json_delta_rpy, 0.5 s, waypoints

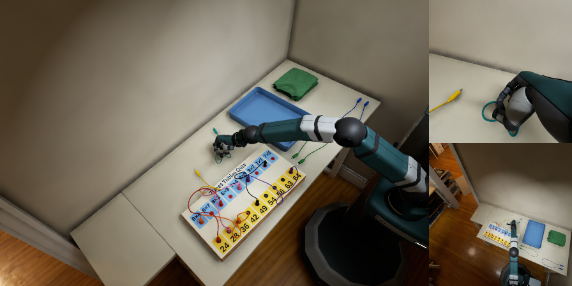R 301 -722 48, 45 -13 -88, -28 -96 0, 0, tips 17 38 106, 20 47 107, 6 45 63. Base. Camera 816 -186 1098, -42 -44 -79, -65 76 -8

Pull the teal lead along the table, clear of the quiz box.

{"arm": {"position": {"x": 29.1, "y": 20.7, "z": -40.0}, "rotation": {"roll": 0.0, "pitch": 0.1, "yaw": 2.4}, "thumb": {"thumb_x": 3.1, "thumb_y": 18.0, "thumb_z": -12.0}, "index": {"index_x": 4.1, "index_y": -15.4, "index_z": -13.4}, "middle": {"middle_x": 0.0, "middle_y": 0.1, "middle_z": 0.0}}}
